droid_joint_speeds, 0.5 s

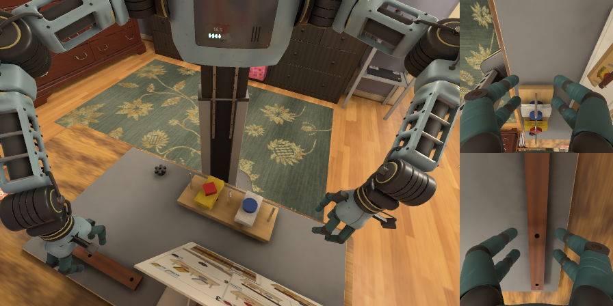R joints 72 52 -111 70 -90 53 -132, 501 -389 60, 0 0 -100, 89 -46 0, 52, tips 19 -34 131, 19 34 131, -19 34 131, -19 -34 131. L joints 84 47 -113 83 -74 60 1, 491 220 146, -12 -23 -97, 88 -47 0, 49, tips 19 32 131, 19 -32 131, -19 -32 131, -19 32 131. Torso joints 790. Base. Camera 720 -85 651, -68 11 -72, 8 99 8

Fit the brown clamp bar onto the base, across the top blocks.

[-0.11, -0.11, 0.02, -0.19, 0.05, -0.08, -0.08, 0.60, 0.000, 0.005, 0.000, 0.000, -0.007, 0.000, 0.000, -0.006, 0.000, 0.000, 0.006, 0.000, 0.00, 0.00, 0.00, 0.00, 0.00, 0.00, 0.00, 0.56, 0.000, 0.000, 0.000, 0.000, 0.000, 0.000, 0.000, 0.000, 0.000, 0.000, 0.000, 0.000, 0.000, 0.000, 0.000, 0.000]
